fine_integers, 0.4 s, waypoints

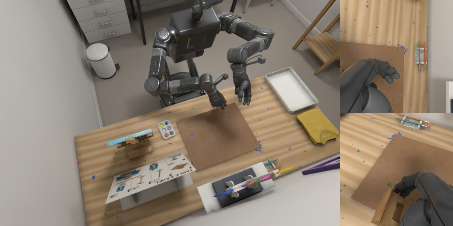R 513 -3 125, -24 46 -86, 97 8 -23, 53, tips 15 9 125, 24 77 126, 6 77 125, -10 43 56, -22 42 51. L 650 -11 351, 81 -43 -41, 1 -68 73, 71, tips 15 -4 124, 24 -90 126, 6 -90 125, -10 -40 66, -21 -40 59. Base. Camera 941 -494 1145, -40 14 -90, 34 94 -1
51315,-313,12482,-18269,-18698,-2212,5345,1493,880,12456,2433,7704,12557,612,7745,12521,-1008,4315,5556,-2202,4151,5070,64952,-1093,35070,21149,4785,10639,7067,1476,-416,12416,2405,-8978,12551,641,-8988,12504,-968,-3994,6623,-2077,-3950,5920,0,0,0

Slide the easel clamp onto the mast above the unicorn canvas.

49613,-6209,17174,-15431,-15095,-3477,3878,1896,5274,11365,2179,5274,11957,543,5611,11874,-1021,4342,5545,-2167,4150,5062,58728,3468,31653,18662,8500,7535,7732,1477,-35,12415,2404,-9247,12550,640,-9277,12503,-972,-3999,6637,-2124,-3952,5983,1,4,0
